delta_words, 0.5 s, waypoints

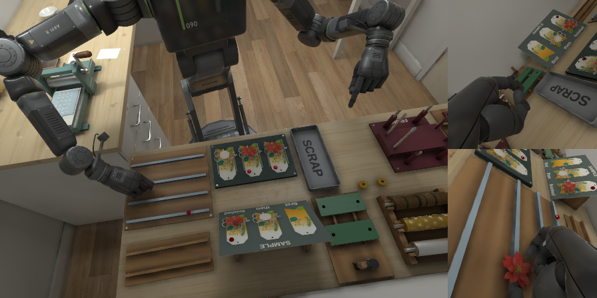R -356 737 294, 4 100 -1, 98 -4 -21, 30, tips 16 15 107, 16 78 108, 6 43 74, -10 40 66, -22 39 60. L 356 584 515, -9 96 -26, 29 28 91, 0, tips 33 -78 94, 29 -110 122, 6 -40 64, -10 -38 59, -22 -38 55. Base. Camera 747, -8 86 50, 100 9 0

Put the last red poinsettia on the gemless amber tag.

R down 1 tipaway 0 close 11t501507500i501492500m500500500r500500500l500500500 L right 0 tipaway 0t500500500i500500500m500500500r500500500l500500500 B500500500
